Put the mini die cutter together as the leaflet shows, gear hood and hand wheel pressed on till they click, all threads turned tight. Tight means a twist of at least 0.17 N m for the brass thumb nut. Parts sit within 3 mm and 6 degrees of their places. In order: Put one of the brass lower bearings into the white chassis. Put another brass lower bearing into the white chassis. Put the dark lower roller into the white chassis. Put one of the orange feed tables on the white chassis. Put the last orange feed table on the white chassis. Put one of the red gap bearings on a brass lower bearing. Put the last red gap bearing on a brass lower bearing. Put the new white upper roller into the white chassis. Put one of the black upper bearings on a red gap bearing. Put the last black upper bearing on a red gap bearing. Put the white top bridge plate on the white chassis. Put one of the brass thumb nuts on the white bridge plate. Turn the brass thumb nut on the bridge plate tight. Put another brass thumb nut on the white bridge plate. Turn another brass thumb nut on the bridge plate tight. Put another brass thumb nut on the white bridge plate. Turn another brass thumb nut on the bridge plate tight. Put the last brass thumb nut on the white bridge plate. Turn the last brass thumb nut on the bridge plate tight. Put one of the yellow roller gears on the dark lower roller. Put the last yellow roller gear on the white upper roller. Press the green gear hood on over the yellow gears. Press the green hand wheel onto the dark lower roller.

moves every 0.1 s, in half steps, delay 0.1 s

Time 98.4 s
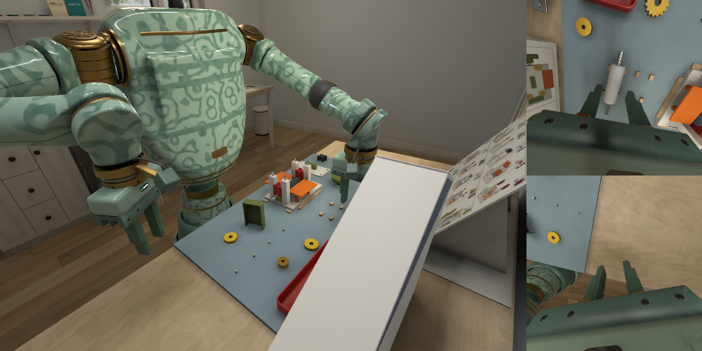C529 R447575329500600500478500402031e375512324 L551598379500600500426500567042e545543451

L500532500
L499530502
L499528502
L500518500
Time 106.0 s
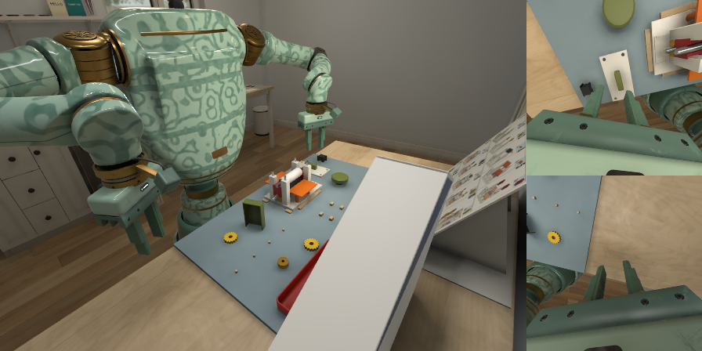C529 R447575329500600500478500402031e375512324 L541590456499600501408499461037e553524524

L547536575498446499500
L530540554500462500500
L516534529500480500500
L506518512501492498500
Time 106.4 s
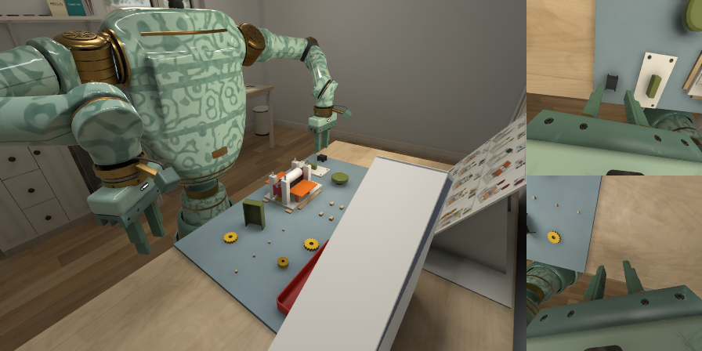C529 R447575329500600500478500402031e375512324 L550598470499600500427500432037e546514536

hold
L498498499500500500500
hold
hold
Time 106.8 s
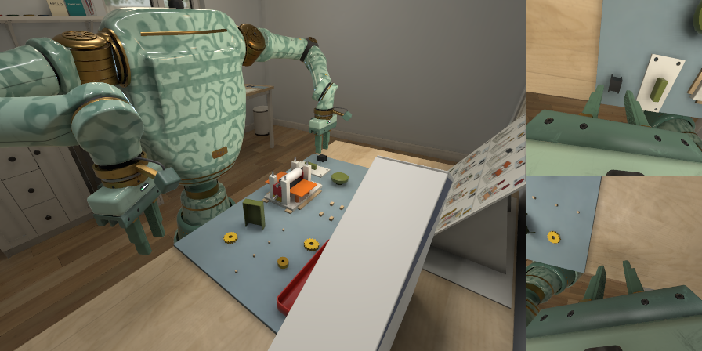C529 R447575329500600500478500402031e375512324 L550599470500600500428500430037e546514536

hold
L501514498
L502528497
L502534497
L501530498
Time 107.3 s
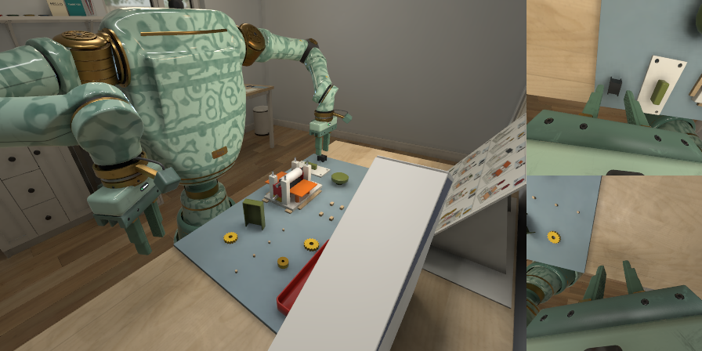C529 R447575329500600500478500402031e375512324 L551602470499600500428500430037e547516535

hold
L499504502
L499500502
L499500502500500500463
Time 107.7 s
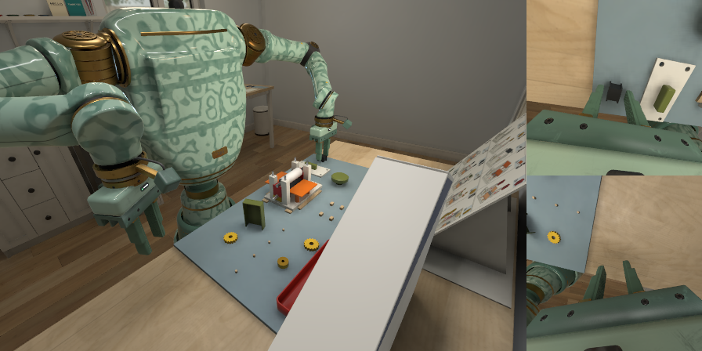C529 R447575329500600500478500402031e375512324 L551606470500600500428500430037e547519534

hold
hold
hold
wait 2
L500472497
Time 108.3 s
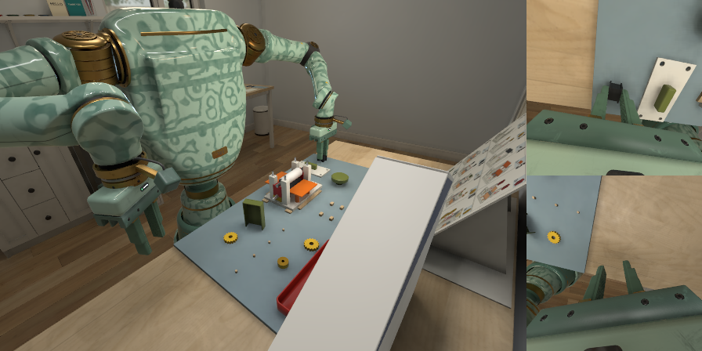C529 R447575329500600500478500402031e375512324 L551606470500600500428500430021e547518534

L496446492
L482436470500498500500
L468440445
L457444423500498500500
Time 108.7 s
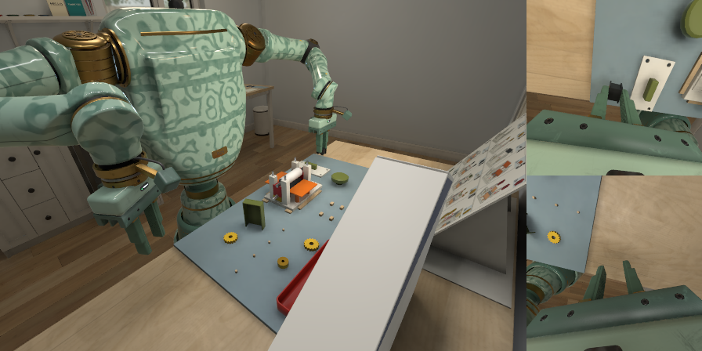C529 R447575329500600500478500402031e375512324 L548596466500600500429500430021e547516535

L451450413499498502500
L448454408499496502500
L448454408
L448454408500496500500
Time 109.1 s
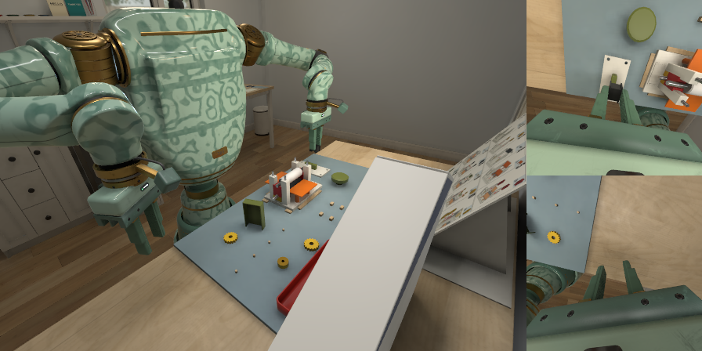C529 R447575329499600500478500402031e375512324 L538586448499600500430499428021e554525521

L449456409
L453462417
L457470430499498502500
L467484447
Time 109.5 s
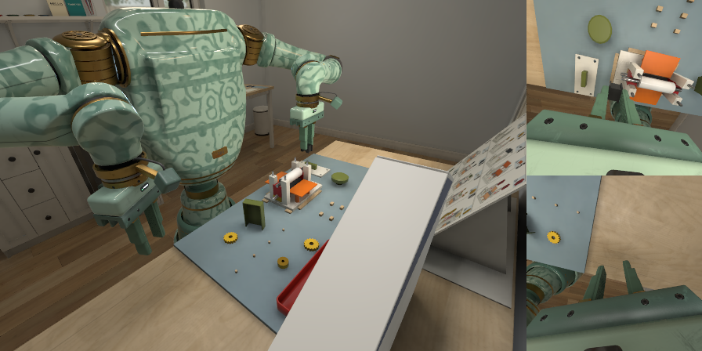C529 R447575329499600500478500402031e375512324 L528577430499600501431500427021e560530497

L476500461499498502500
L486520478
L493532490
L498526496
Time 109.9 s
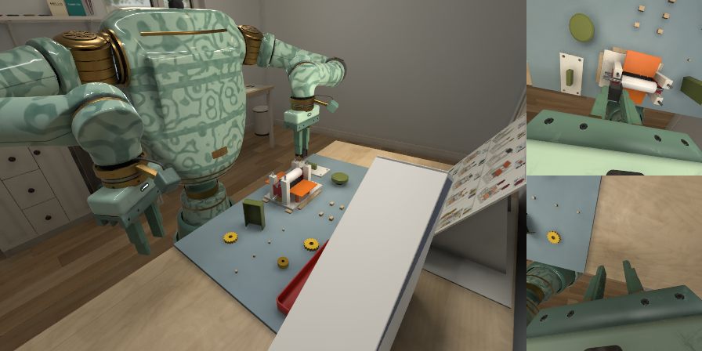C529 R447575329500600500478500402031e375512324 L524579423498600500432499427021e561530485

hold
hold
hold
L499506502
L499514502501498498500
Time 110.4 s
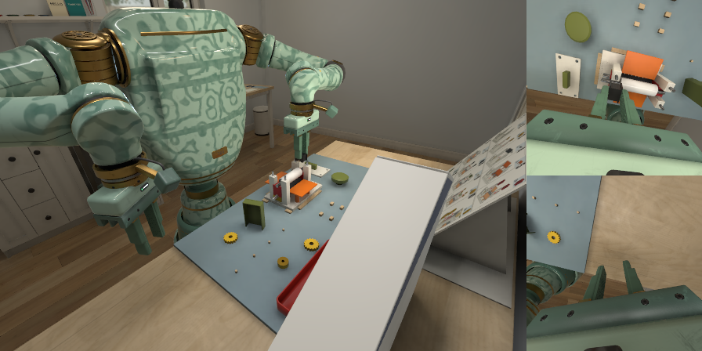C529 R447575329500600500478500402031e375512324 L523581422498600500432499427021e560533485

L499516502
L500512500
L500508500
hold
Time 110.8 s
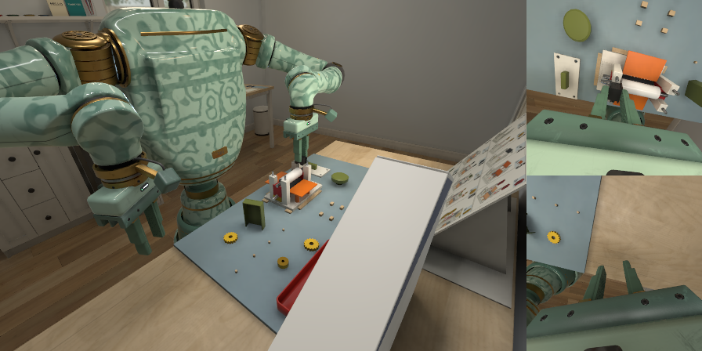C529 R447575329500600500478500402031e375512324 L523584422499600501433500426021e559535485

hold
hold
L499512502
L499524502
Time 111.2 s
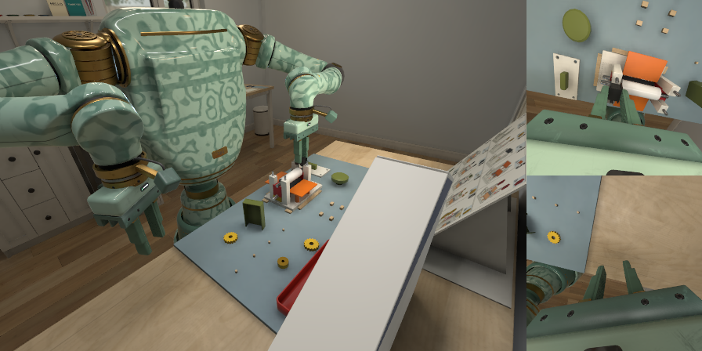C529 R447575329500600500478500402031e375512324 L523584422499600500433500426021e559535485

L499526502
L499518502
hold
L499502502
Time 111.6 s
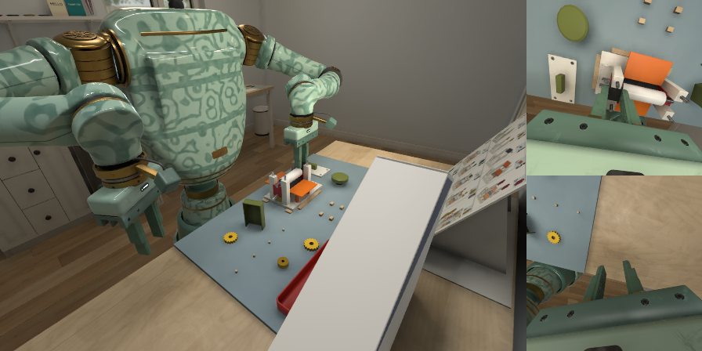C529 R447575329500600500478500402031e375512324 L523589422499600500433499426021e558538486

hold
hold
L499502502500500500510
hold
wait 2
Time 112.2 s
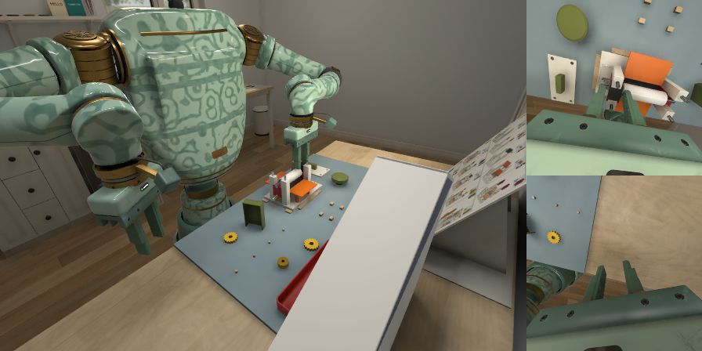C529 R447575329500600500478500402031e375512324 L523589423499600500433499426031e558538487

L500488500
L498464499
L507450500
L520452502500498500500
